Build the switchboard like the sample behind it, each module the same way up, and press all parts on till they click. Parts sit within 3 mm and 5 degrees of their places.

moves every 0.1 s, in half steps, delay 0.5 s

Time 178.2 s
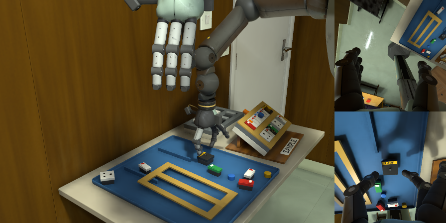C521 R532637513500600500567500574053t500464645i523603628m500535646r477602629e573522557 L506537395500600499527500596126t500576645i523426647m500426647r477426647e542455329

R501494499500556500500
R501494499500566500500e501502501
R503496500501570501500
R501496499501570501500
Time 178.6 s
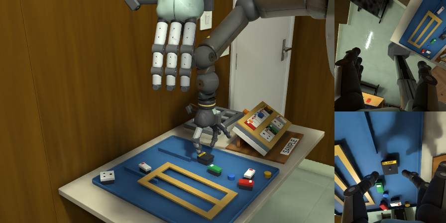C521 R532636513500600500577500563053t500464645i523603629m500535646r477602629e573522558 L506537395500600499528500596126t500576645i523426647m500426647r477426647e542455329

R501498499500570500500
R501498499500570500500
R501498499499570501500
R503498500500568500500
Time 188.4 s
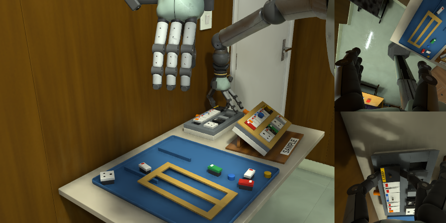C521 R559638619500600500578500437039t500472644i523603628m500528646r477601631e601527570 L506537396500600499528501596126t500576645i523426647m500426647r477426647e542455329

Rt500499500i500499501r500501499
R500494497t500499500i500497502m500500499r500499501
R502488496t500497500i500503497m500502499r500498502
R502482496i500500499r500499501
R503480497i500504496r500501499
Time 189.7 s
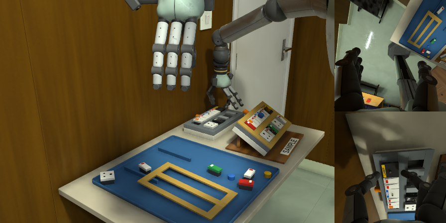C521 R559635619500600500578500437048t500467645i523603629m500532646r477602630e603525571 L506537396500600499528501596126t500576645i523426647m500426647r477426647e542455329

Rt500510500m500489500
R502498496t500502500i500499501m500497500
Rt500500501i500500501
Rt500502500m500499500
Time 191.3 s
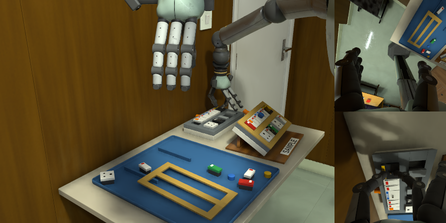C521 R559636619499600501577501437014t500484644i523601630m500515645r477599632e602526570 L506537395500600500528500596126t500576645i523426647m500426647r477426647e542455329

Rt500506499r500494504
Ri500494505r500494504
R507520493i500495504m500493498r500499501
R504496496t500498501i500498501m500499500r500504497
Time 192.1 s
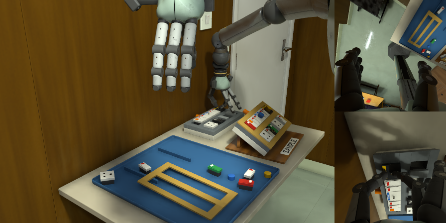C521 R558637620499600501577502437009t500486642i523595635m500512644r477589640e601527570 L506537395500600500528500596126t500576645i523426647m500426647r477426647e542455330

R468480417500436500500r500504497
R466488411500430500500
R467492413500430500500r500505496
R470494410500430500500r500504497e492484500
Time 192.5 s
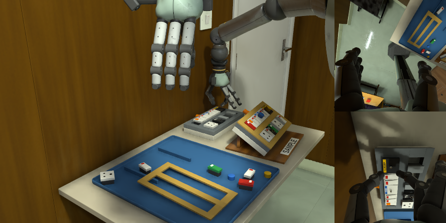C521 R555631614501600500587499451041t500470645i523601630m500529647r477595635e604521571 L506537396500600499527501596126t500576645i523426647m500426647r477426647e542455329

R473496410499430499500r500504496e482484495
R474494406500428500500r500504496
R477496403500430500500
R479498402500432500500
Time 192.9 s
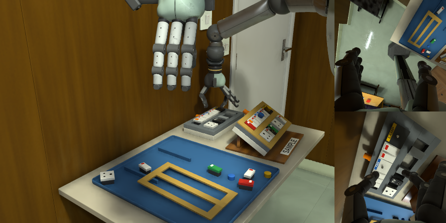C521 R548628596501600500600499500053t500464645i523602629m500535646r477598633e607518572 L506537396500600499527501596126t500576645i523426647m500426647r477426647e542455329

R480498400500432500500
R482498399500430500500
R486500401499432499500
R489500398499432499500
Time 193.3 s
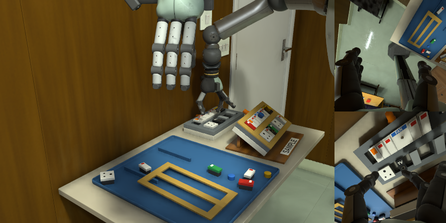C521 R543628575501600501585499552053t500464645i523602629m500535646r477599633e604515572 L506537396500600499527501596126t500576645i523426647m500426647r477426647e542455329

R490502394500430500500
R492502392500432500500
R495504389500430500500
R496506391500432500500
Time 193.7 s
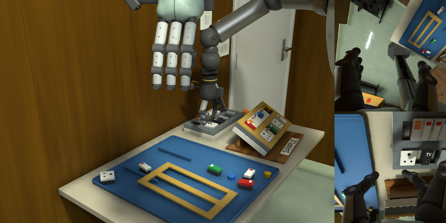C521 R539628554501600501548499588053t500464645i523602629m500535646r477599633e597514570 L506537396500600499528501596126t500576645i523426647m500426647r477426647e542455329

R498508390500432500500
R499510385500430500500
R500512387500432500500
R503514401500442500500
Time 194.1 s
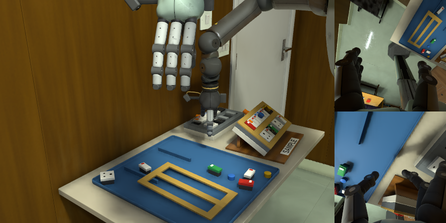C521 R537629530500600502495498600053t500464645i523602629m500535646r477599633e585515565 L506537396500600499527501596126t500576645i523426647m500426647r477426647e542455329

R505516418500454500500
R504518449500470500500
R504518475499484501500
R503514492
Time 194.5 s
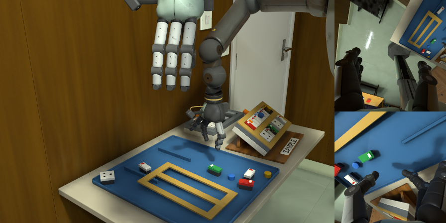C521 R536631505499600502446498584053t500464645i523602629m500535646r477599633e569517555 L506537396500600499528501596126t500576645i523426647m500426647r477426647e542455329

R503508500
R503502500500500500500
hold
hold
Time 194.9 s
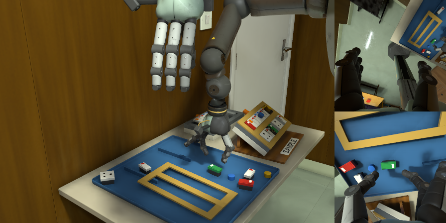C521 R537635492499600502426498568053t500464645i523602629m500535646r477599633e561520547 L506537395500600500528500596126t500576645i523426647m500426647r477426647e542455329

hold
hold
hold
R503500503
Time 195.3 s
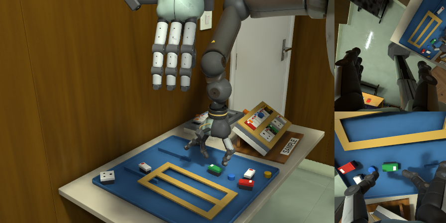C521 R537636492499600502426498567053t500464645i523602629m500535646r477599633e560521547 L506537395500600499528500596126t500576645i523426647m500426647r477426647e542455329

R501500504
R503500503
hold
hold
hold
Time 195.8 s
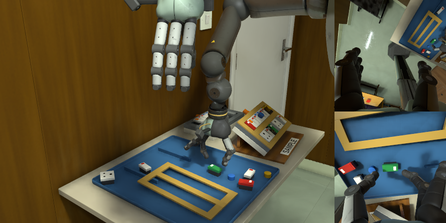C521 R537636492499600502426498567053t500464645i523602629m500535646r477599633e561521547 L506537395500600499527500596126t500576645i523426647m500426647r477426647e542455329

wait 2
R501512499500502500500
R502524496
R500530497500502500500
R500530500
R503522500
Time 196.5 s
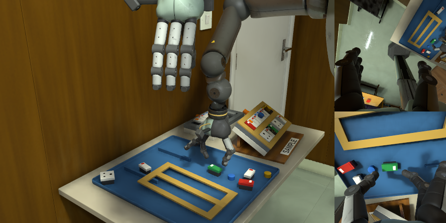C521 R537636493499600502426498567053t500464645i523602629m500535646r477599633e561521547 L506537395500600499528500596126t500576645i523426647m500426647r477426647e542455329

R503510500
R503504500
hold
hold
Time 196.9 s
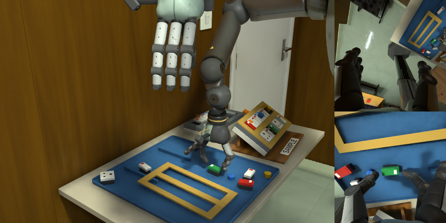C521 R537643492499600502427498568053t500464645i523602629m500535646r477599633e560526546 L506537395500600499528500596126t500576645i523426647m500426647r477426647e542455329

hold
Rt500504500m500497500
Rt500505500m500495500
Rt500505500
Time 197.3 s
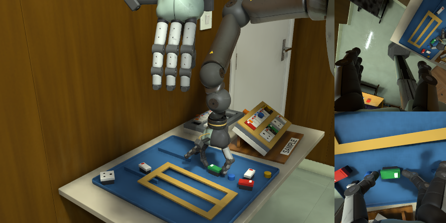C521 R537644492499600502427498568053t500464645i523602629m500535646r477599633e560527545 L506537395500600499528500596126t500576645i523426647m500426647r477426647e542455329

Rt500506500m500495500
Rm500495500
Rt500504499m500495499r500504497
Rt500510497i500498502m500484496r500501499
Rt500517494i500494505m500474491r500497502
R503490500t500519494i500493505m500471490r500494505
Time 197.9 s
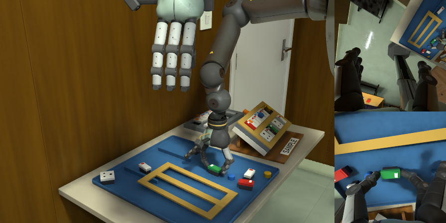C521 R537644492499600502427498568044t500469645i523602629m500530647r477599633e560527545 L506537395500600499527500596126t500576645i523426647m500426647r477426647e542455329

R503476500t500520494i500494505m500470489r500494505
R501454501500502500500i500494505r500494505
R501432504500506500500i500493505r500494504
R502428517500522500500r500495503
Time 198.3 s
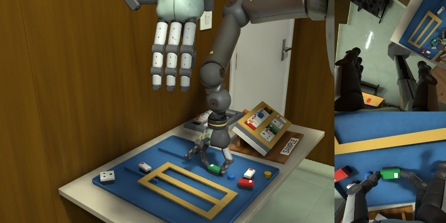C521 R537644492499600502427498568039t500471645i523601631m500528646r477599632e560527545 L506537395500600499528500596126t500576645i523426647m500426647r477426647e542455329

R500436533500548500500e526462528
R500454544500564500500i500495503r500495503e532470531
R499468545500566500500i500494503r500494504
R499474545500570500500
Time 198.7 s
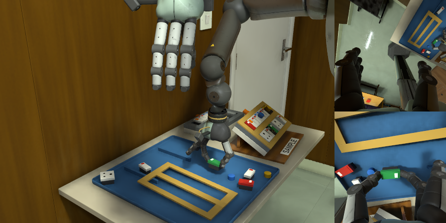C521 R537635493499600502428498570039t500472645i523592638m500528646r477592638e561521548 L506537395500600499528500596126t500576645i523426647m500426647r477426647e542455329

R500482544500570500500i500496502
R500484544500568500500i500495502r500500499
R502484542500566500500
R503486544500568500500i500496502r500500499
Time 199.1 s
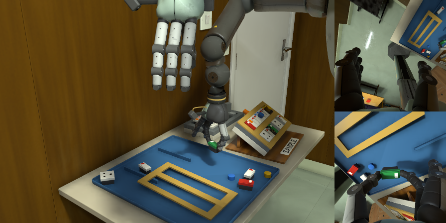C521 R537624501499600502463498593039t500472645i523586642m500528646r477586641e568514554 L506537395500600500528500596126t500576645i523426647m500426647r477426647e542455329

R502488542500568500500r500496502
R503490541500568500500r500494503e526494516
R505490540501566501500
R503488541501568501500
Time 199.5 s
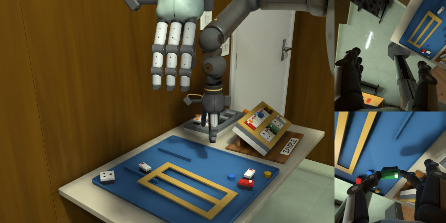C521 R536621511501600501515498599039t500472645i523580644m500528646r477583643e576514560 L506537395500600499527500596126t500576645i523426647m500426647r477426647e542455329

R505490540500568500500
R505492540500566500500
R506492538501566501500
R506494538501568501500
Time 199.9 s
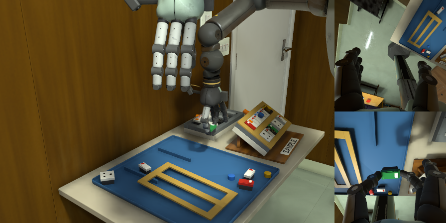C521 R536619520501600501563499578039t500472645i523578645m500528646r477579645e583513564 L506537396500600499528500596126t500576645i523426647m500426647r477426647e542455329

R506494538500568500500
R506494536500566500500e518498508
R506494538501570501500e522496506
R506494536501568501500e520500506
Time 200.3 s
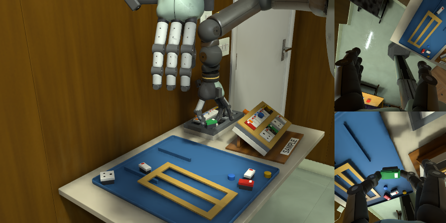C521 R537617529501600500593499537039t500472645i523578645m500528646r477578645e590514567 L506537396500600499528500596126t500576645i523426647m500426647r477426647e542455329

R509496536500566500500
R509496536500568500500
R509498536500566500500
R509496536501568501500
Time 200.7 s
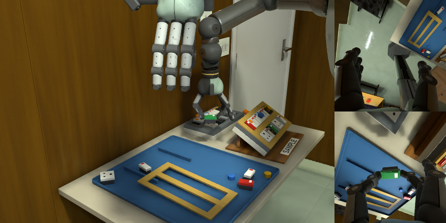C521 R537616538501600500599499484039t500472645i523578645m500528646r477578645e596514569 L506537396500600499528500596126t500576645i523426647m500426647r477426647e542455329

R510496534501570501500
R512498533500568500500
R512498533500566500500
R512498533500566500500e511498503
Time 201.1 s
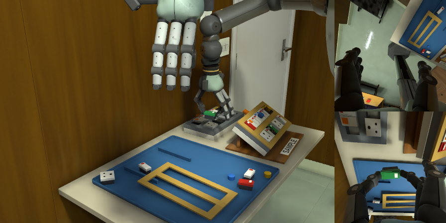C521 R539616547501600499578499438039t500472645i523578645m500528646r477578645e601515571 L506537396500600499527501596126t500576645i523426647m500426647r477426647e542455329

R510500531500566500500e513496502
R510500531500568500500
R512500533501570499500
R513500532501568499500
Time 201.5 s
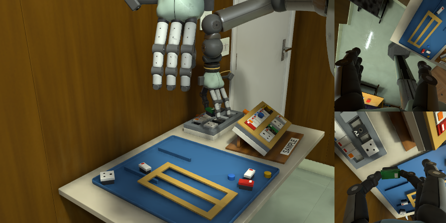C521 R541615555500600499536499407039t500472645i523578645m500528646r477578645e606516572 L506537396500600499527501596126t500576645i523426647m500426647r477426647e542455329

R513500532501568501500
R515500530501566501500
R515502530500568500500
R515504527500568500500
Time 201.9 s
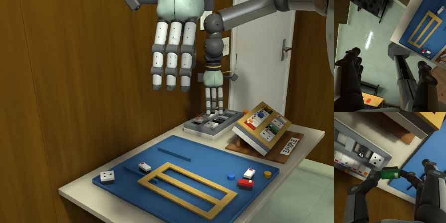C521 R543616562500600499485499401039t500472645i523578645m500528646r477578645e610516573 L506537396500600499528501596126t500576645i523426647m500426647r477426647e542455329

R516504529501566499500
R516504529501568499500e506498500
R516504529500568500500e508498500
R516504529500568500500e508502500
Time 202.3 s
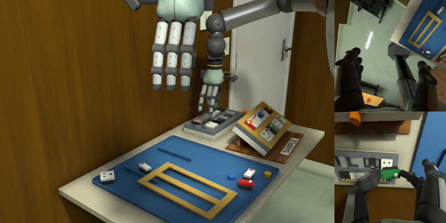C521 R545616570500600500437499422039t500472645i523578645m500528646r477578645e613517573 L506537396500600499528501596126t500576645i523426647m500426647r477426647e542455329

R518506527500568500500e506504500
R516508526500568500500
R519512526500568500500
R518514525500568500500
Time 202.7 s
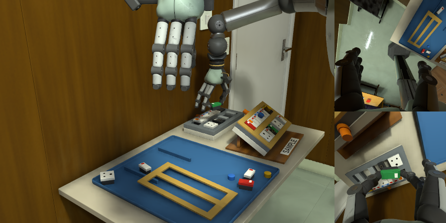C521 R548618577500600500407500463039t500472645i523578645m500528646r477578645e616517573 L506537396500600499527501596126t500576645i523426647m500426647r477426647e542455329

R518516525500568500500
R518522522501560499500
R516530517503552500500
R511532512501536501500
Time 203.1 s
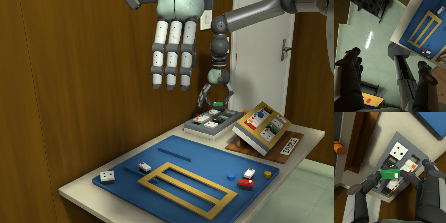C521 R552620583500600499401500515039t500472645i523578645m500528646r477578645e618518573 L506537396500600499527501596126t500576645i523426647m500426647r477426647e542455329

R506532503
R501524499500502500500
R500510497
R503502497
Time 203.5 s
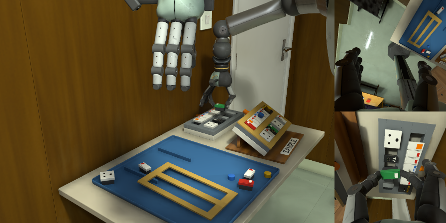C521 R556626589500600500418500558039t500472645i523578645m500528646r477578645e619520573 L506537396500600499527501596126t500576645i523426647m500426647r477426647e542455329

hold
hold
hold
R500498497
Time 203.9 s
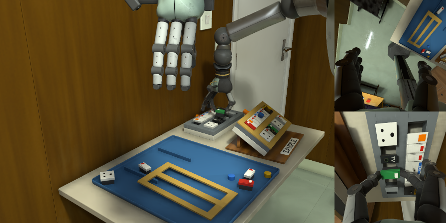C521 R556631589500600500422500563039t500472645i523578645m500528646r477578645e618522573 L506537396500600499528501596126t500576645i523426647m500426647r477426647e542455329

hold
hold
R500496494
hold
hold
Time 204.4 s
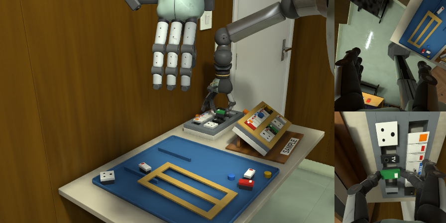C521 R556632589500600500422500563039t500472645i523578645m500528646r477578645e618522573 L506537396500600499528501596126t500576645i523426647m500426647r477426647e542455329

hold
R500498497i500510494r500511494
Ri500511494
Ri500511494r500511494
Ri500511493r500511493
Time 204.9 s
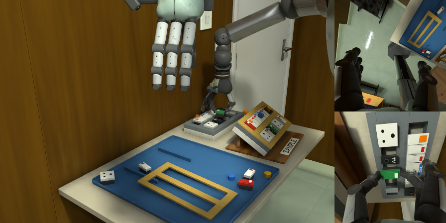C521 R556631589500600500422500563039t500472645i523578645m500528646r477578645e618522573 L506537396500600499528501596126t500576645i523426647m500426647r477426647e542455329

Ri500510493r500510493
Ri500510492r500510492
Ri500509492r500509493
Ri500507494r500507494
hold
